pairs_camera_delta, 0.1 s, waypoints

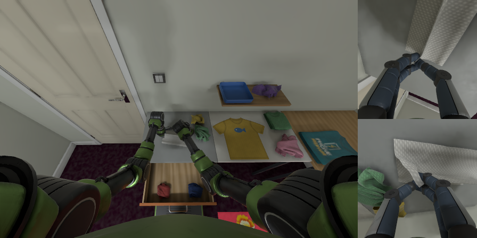R 57 140 964, -9 41 91, -99 1 -10, 0, tips 0 2 142, 12 2 146, -12 -3 144. L -126 117 980, 4 29 96, 8 95 -29, 0, tips 0 2 145, 12 -4 148, -12 -2 146. Base. Head 0 55. Camera 1738, 0 -57 -82

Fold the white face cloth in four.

R: position x=+5 y=-7 z=+32 rotation rx=-0.4 ry=+2.2 rz=+4.6 thumb thumb_x=+0 thumb_y=+23 thumb_z=-17 index index_x=+0 index_y=-24 index_z=-14 middle middle_x=+0 middle_y=-18 middle_z=-11 | L: position x=+4 y=-8 z=+32 rotation rx=-2.4 ry=-0.3 rz=+0.2 thumb thumb_x=+0 thumb_y=-30 thumb_z=-21 index index_x=+0 index_y=+28 index_z=-17 middle middle_x=+0 middle_y=+22 middle_z=-13 | base forward=+0 left=+0 turn_left=+0.0 | head pan=-0.3 tilt=+0.1
